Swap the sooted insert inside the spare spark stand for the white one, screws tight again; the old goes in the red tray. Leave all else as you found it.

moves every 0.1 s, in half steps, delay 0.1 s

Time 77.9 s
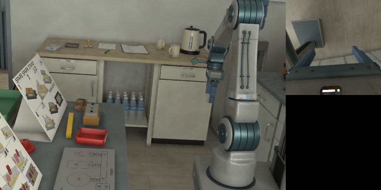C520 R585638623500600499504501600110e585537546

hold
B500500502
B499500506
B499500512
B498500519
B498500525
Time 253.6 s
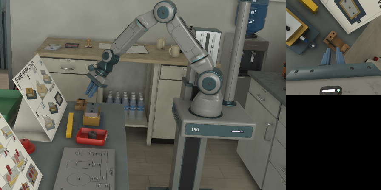C520 R446673691455589497419460542015e531556681

R500514502550408515500
R498508500532440510500
R500502498513474505500
hold
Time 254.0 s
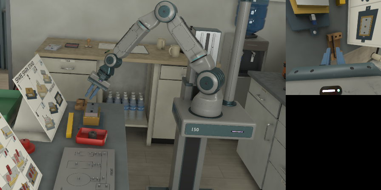C520 R445675691450587496414450493015e533558689

hold
R500500500
R494510499
R488524497
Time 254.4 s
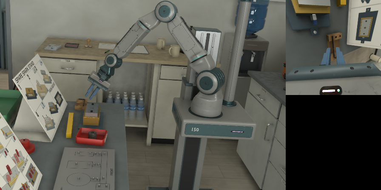C520 R445675691450586496414450493015e533558689

R481536495500502500500
R479540495
R481536495
R486526499
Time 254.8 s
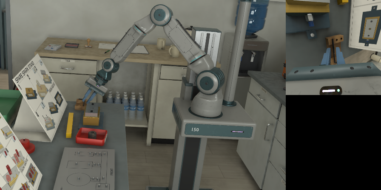C520 R441683690450587497414450494015e527564689

R492514500
hold
hold
hold
R500500500500500500486
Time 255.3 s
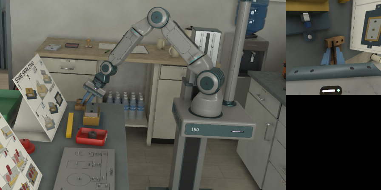C520 R440684690450586497414450494015e525565689

hold
hold
hold
R500492500
R500478500
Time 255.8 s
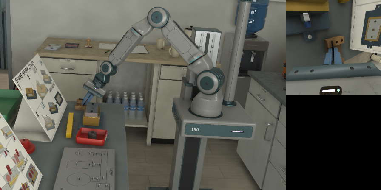C520 R440684690450586497414450494004e525565689

R500454500486510499500
R502428500464530495500e541470519
R502408499441548489500e549468525
R502398490425560485500
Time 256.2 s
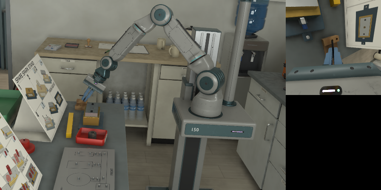C520 R440674690451587490413452513004e532560692

R501404471419568479500
R504416445414570472500
R505438417410570463500
R504462402410568457500
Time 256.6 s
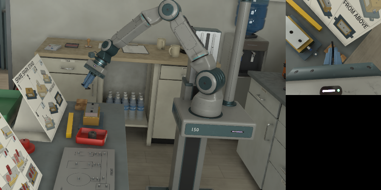C520 R441657684453582468426483565004e538556692

R506482394411564451500
R507494390415560445500
R507502390418554440500
R507510392423550439500
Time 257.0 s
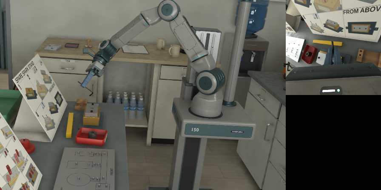C520 R442652664458569442468549581004e536557691

R506524413432540444500
R505540446448530454500
R502540476466518471500
R501522494485508486500
